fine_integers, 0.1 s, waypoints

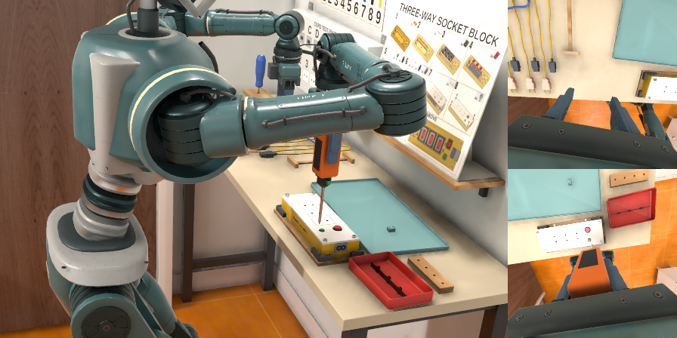R 378 -39 227, 0 0 -100, 7 -100 0, 42. L 443 343 193, 1 0 -100, -17 -98 0, 66. Base. Camera -215 -1203 732, 33 86 -39, 94 -33 6
37788,-3929,22660,31371,1073,-19,4187,44285,34295,19257,-31294,2749,-147,6580,0,0,0

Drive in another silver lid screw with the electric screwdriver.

37671,-1081,22665,31425,1061,34,2936,44260,34236,19202,-31272,2749,-173,6580,-21,-25,-9
